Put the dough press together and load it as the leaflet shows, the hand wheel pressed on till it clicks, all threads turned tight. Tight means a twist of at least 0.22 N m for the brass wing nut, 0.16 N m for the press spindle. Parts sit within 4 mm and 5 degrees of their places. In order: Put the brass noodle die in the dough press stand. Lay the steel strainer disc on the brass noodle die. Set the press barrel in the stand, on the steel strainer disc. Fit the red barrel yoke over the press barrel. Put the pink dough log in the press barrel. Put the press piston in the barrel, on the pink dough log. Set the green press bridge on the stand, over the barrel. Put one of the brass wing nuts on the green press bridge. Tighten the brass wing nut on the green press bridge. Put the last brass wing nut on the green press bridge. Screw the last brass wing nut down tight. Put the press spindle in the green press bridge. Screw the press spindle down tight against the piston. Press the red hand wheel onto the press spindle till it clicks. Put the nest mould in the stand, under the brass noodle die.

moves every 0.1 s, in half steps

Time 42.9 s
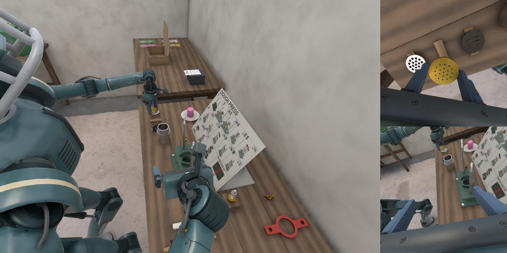C542 R495611328472555579596508528110e475590220 L452664468500600501463501407056e381623447

L468394487499514502500
L469394485499514502500e475442524
L476394475500516500500e474426526
L482398460500518500500e482420522
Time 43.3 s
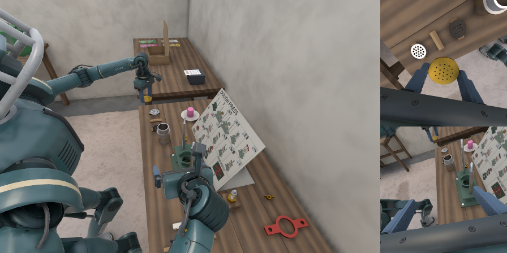C542 R495611328472555579596508528110e475590220 L446642463500600501453501412056e375611452

L497412439497520500500e498428513
L512428422497520500500e513436507
L528450410500520500500e529444501
L540468403500518500500e541444498
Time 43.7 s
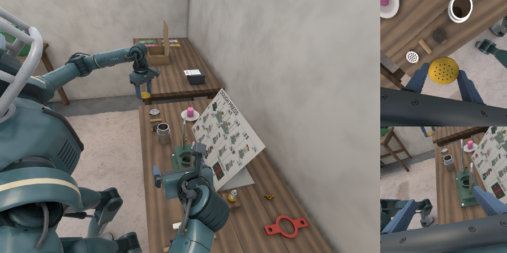C542 R495611328472555579596508528110e475589220 L449629446500600501441501419056e377597454

L546486402499516502500e555460493
L549494402497514500500e561476485
L551498399498514499500e566480481
L551500399500514500500e569478476
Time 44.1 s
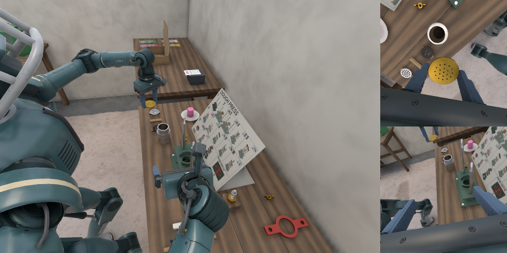C542 R495611329472555578596508528110e475590220 L459627426500600500433500426056e389591451

L551500399500514500500e574480470
L550498403498514499500
L552498402498516499500
L552498402498516499500
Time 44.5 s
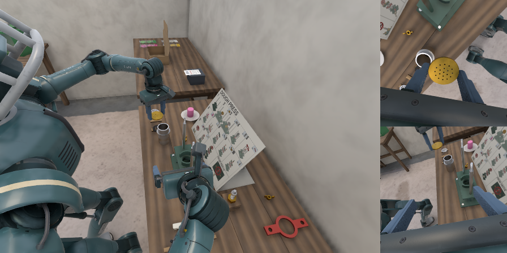C542 R495611329472555579596508528110e475590220 L470627405500600500425500434056e406588444

L549500402501514498500
L550500403501514498500
L553502403500514500500
L555510407498514499500
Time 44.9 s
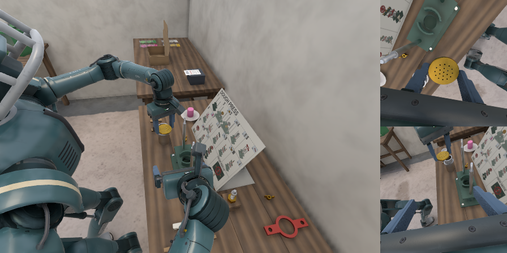C542 R495611328472555579596508528110e475590220 L481628385499600500419500442056e421587431

L561530426498516499500
L568554448498518499500
L568574478500518500500
L563584501501516498500
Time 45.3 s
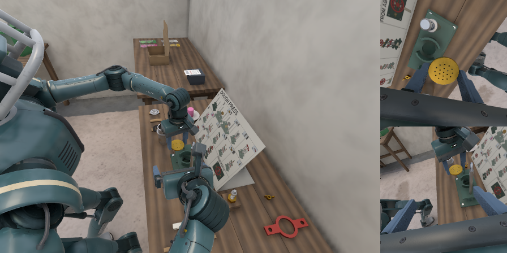C542 R495611328472555579596508528110e475590220 L495640376499600500412499453056e432591417

L557584517500514497500
L548576520498512499500
L528556516
L511538508501504498500
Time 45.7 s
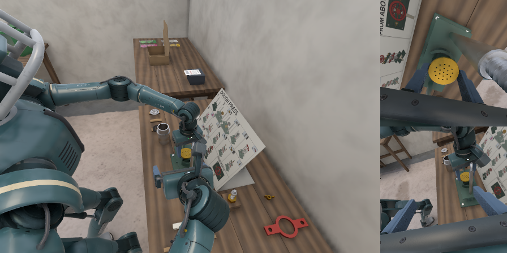C542 R495611328472555579596508528110e475590220 L503653378500600500409499459056e436598410

L502520504
hold
hold
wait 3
L499498502
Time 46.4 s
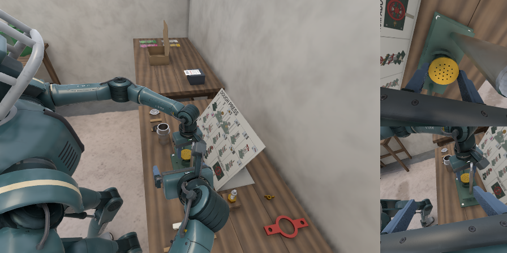C542 R495611328472555579596508528110e475590220 L504655379500600500409500459056e436599410

hold
hold
hold
L502512504
L504524508
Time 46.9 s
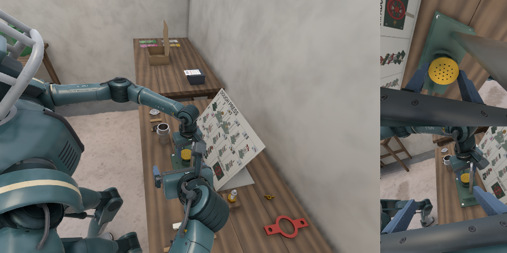C542 R495611328472555579596508528110e475590220 L504657380500600500409500459056e436600410

L504534508
L504534505
L502532501
L500526500
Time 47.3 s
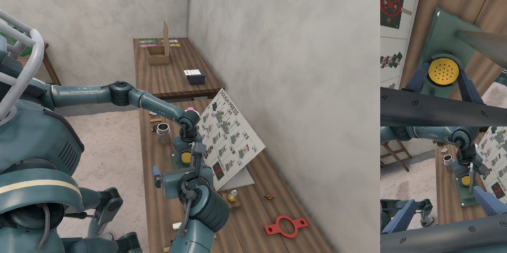C542 R495611328472555579596508528110e475590220 L504664381500600500409500459056e436603409

L500520500
L500512500
L500506500
hold
hold
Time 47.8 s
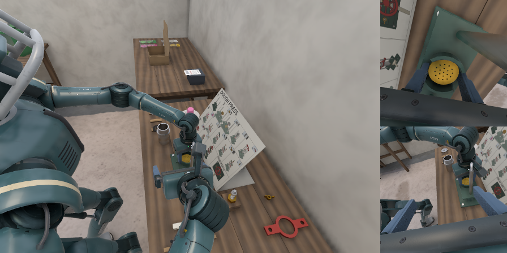C542 R495611328472555579596508528110e475590220 L504666381500600500409500459056e436605409

L500502500500500500513
hold
hold
hold
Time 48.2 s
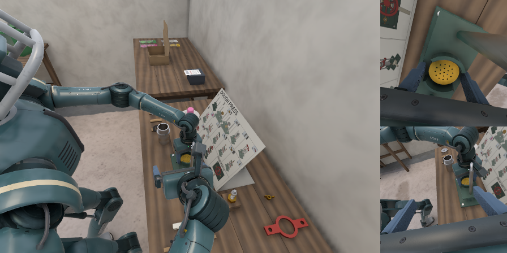C542 R495611328472555579596508528110e475590220 L505666381500600500409501459069e436605409

L499492502
L499474502
L502444501500496500507
L503414500500490500500
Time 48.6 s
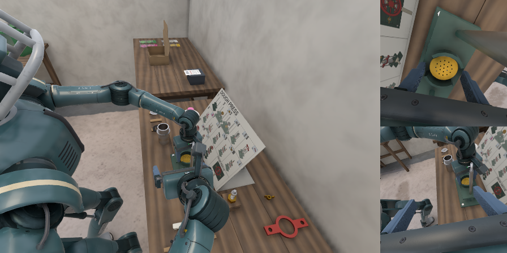C542 R495611329472555579596508528110e475590220 L504661381500600500409500458072e436602410

L499394504500486500500
L493390513502482501500
L483406534500480503500
L469434564499478502500
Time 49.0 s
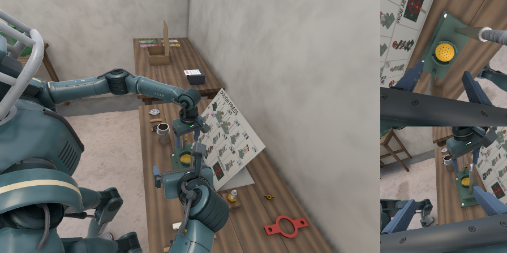C542 R495611328472555579596508528110e475590220 L504641382500600501414501449076e435591413

L458464588500478500500
L453486599500480500500
L452498601500482500500
L449502604500482500500
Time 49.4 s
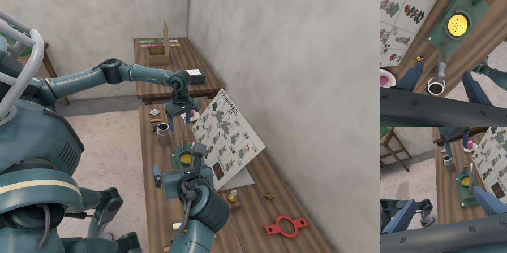C542 R495611328472555579596508528110e475590220 L493634403500600500424500436076e423589429

L449502601499482502500
L449500601500484503500
L449500604502484501500
L449500604500482500500
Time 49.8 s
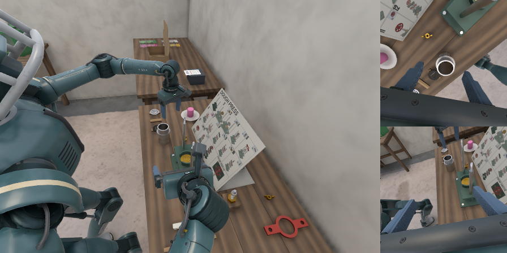C542 R495611328472555579596508528110e475590220 L482634425500600500432500427076e410590441

L449502601500482500500
L450502600502482501500
L450506600502482501500
L449514601500482500500
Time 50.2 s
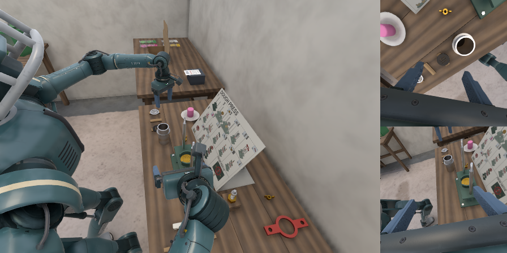C542 R495611328472555579596508528110e475590220 L472635446500600500442500418076e398590448

L450526600500480500500
L452538596500480500500
L456550592502482501500
L458562586502482501500
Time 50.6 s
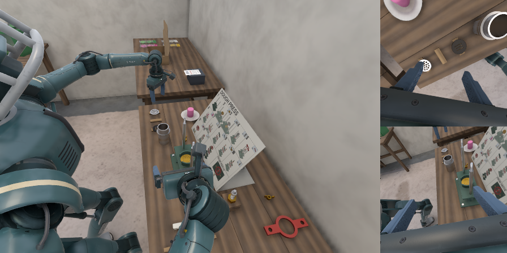C542 R495611328472555579596508528110e475590220 L461642466500600500454500411076e388594452

L461570578500482500500
L460578575500482500500
L465578566500484500500
L471576558500486500500
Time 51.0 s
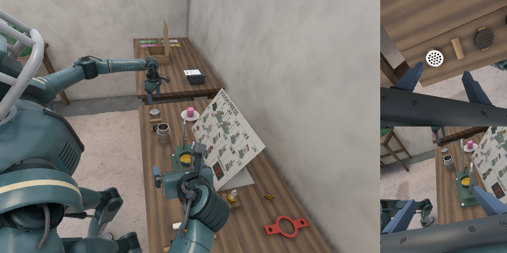C542 R495611328472555579596508528110e475590220 L453658482500600499466499406076e385600452

L481564540500490500500
L492546519
L498526503
L500512500
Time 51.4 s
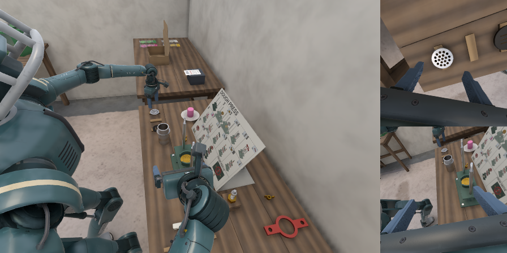C542 R495611328472555579596508528110e475590220 L450668487500600499470499404076e386604452

hold
hold
hold
hold
L500512500
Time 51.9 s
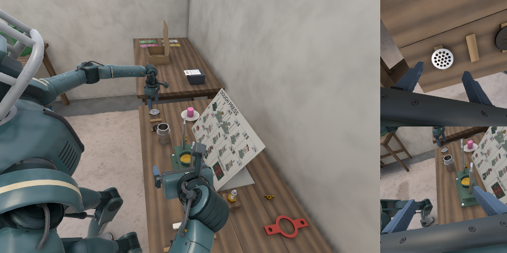C542 R495611328472555579596508528110e475590220 L451669487500600500470499404076e386605452

L499526502
L500546503
L502556501
L500552500
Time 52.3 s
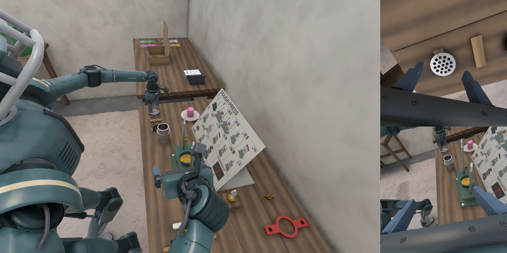C542 R495611328472555579596508528110e475590220 L451677488500600499470499404076e388608450

L499542502
L500530500503500500500
L500520500
L500510500
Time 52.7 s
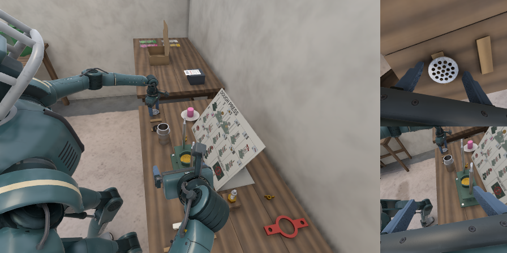C542 R495611328472555579596508528110e475590220 L451684488500600501470500404076e389611449

hold
hold
L500498500500500500460
L500498500500500500460
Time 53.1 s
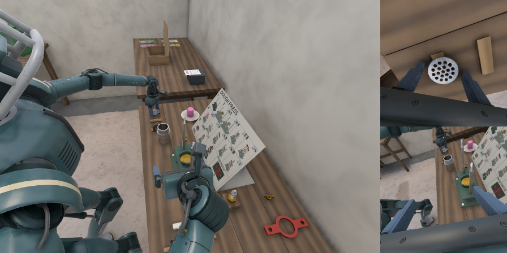C542 R495611328472555579596508528110e475590220 L451684488500600501470501404069e389612449

L500500500500500500460
L500500500500500500460
L500500500500500500460
L500500500500500500490
L500500500500500500490
L500500500500500500490
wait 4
L500484500
